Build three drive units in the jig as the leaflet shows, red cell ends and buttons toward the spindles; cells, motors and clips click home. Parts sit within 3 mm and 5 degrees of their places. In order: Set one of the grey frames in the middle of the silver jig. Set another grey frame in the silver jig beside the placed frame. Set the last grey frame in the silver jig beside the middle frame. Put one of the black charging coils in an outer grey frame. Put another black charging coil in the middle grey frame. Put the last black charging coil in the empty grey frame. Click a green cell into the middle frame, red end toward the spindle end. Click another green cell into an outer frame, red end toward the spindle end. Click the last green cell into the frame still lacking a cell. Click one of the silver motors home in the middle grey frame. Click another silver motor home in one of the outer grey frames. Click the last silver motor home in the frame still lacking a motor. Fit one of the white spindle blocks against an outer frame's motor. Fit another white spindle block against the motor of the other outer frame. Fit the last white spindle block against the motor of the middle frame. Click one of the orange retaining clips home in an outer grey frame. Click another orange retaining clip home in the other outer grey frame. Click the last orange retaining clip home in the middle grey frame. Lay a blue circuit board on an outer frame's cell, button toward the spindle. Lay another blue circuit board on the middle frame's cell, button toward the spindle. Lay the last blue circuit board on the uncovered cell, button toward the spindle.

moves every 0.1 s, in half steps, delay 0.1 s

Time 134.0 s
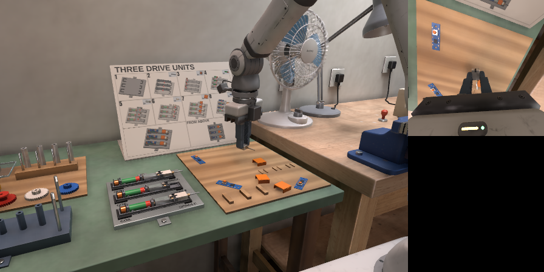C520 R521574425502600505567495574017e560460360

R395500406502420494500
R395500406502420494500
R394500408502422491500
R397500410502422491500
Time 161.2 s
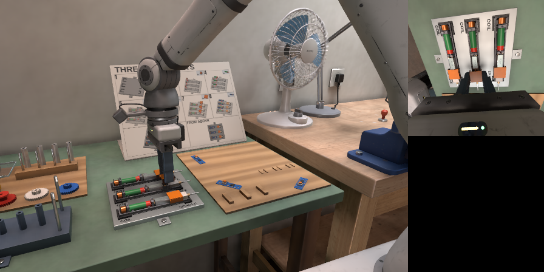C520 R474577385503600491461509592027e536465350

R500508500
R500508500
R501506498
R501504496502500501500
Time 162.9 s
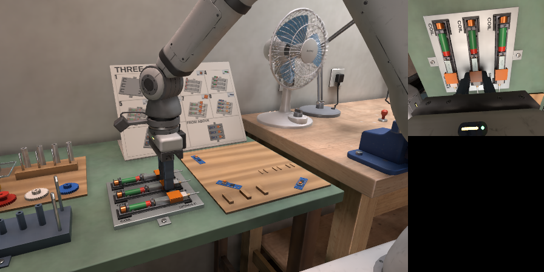C520 R474581385499600500461500592027e537464348

R500498500
hold
R500496500
hold
hold
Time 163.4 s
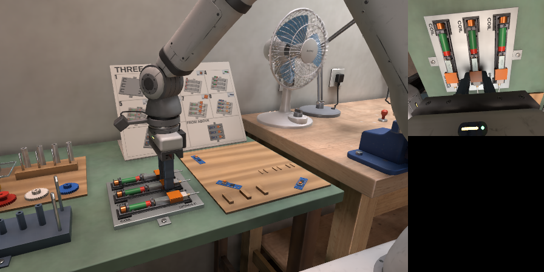C520 R474581385499600500461500592027e537464348

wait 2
R500502500
R501504498
R501504498500500500512
R500502500
hold
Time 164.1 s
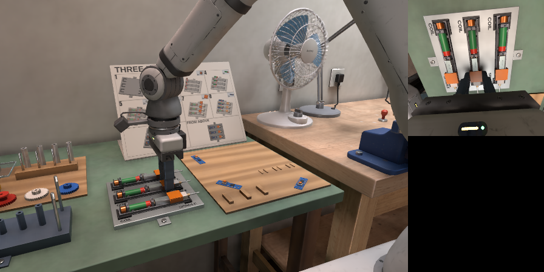C520 R474581385499600500461500592027e537464348

hold
hold
hold
R500492500
R503484500
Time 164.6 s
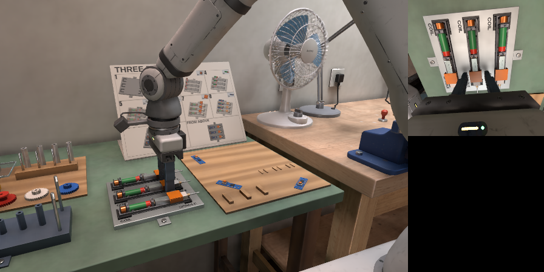C520 R474581385499600500461500592039e537464348

R506474499500504500500
R516468502500510500487
R541476509500530500500
R573490514500550500500
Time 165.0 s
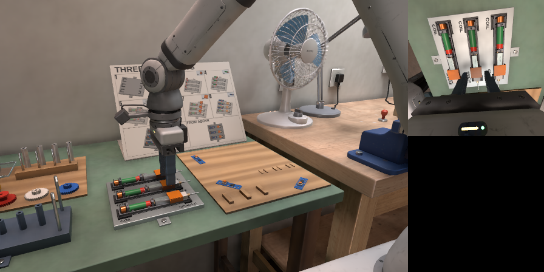C520 R477576385499600500466500594036e542461346

R602498518500572500500
R620498522500584500500
R615498521500582500500
R598500518501570498500
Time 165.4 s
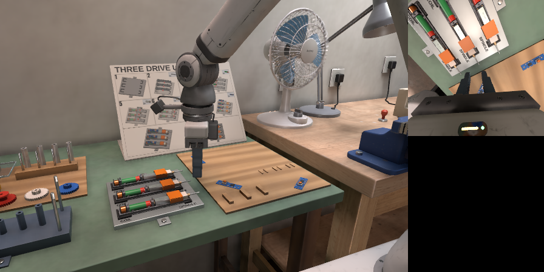C520 R496575389499600500512500599026e552457345

R565500510500546497500
R534500506498524499500
R513500503
hold
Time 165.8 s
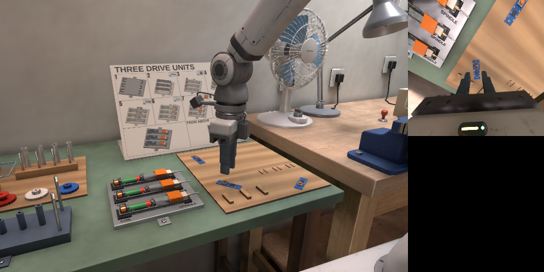C520 R511575391499600499548501588026e560454343

hold
hold
hold
hold
R500512500
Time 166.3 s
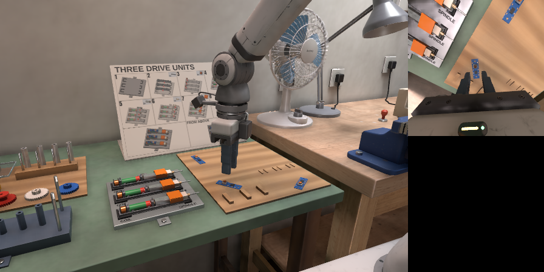C520 R511575391499600499547501588026e560454343

R498524499
R500532497
R501534498
R501528498
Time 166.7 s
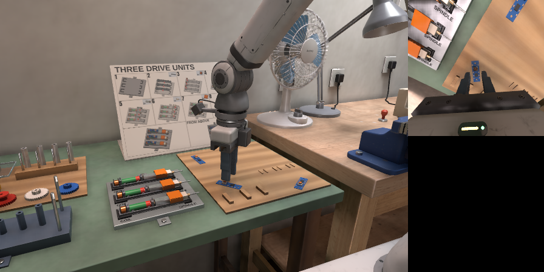C520 R511580391499600499547501588026e558455345

R500522500
R500514500
R500508500502500501500
R500504500
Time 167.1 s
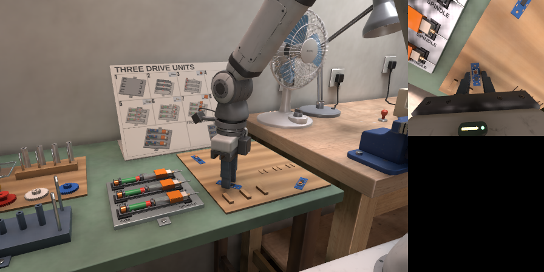C520 R511585391499600499547501588026e555456348

hold
hold
R500500500500500500474
hold
hold
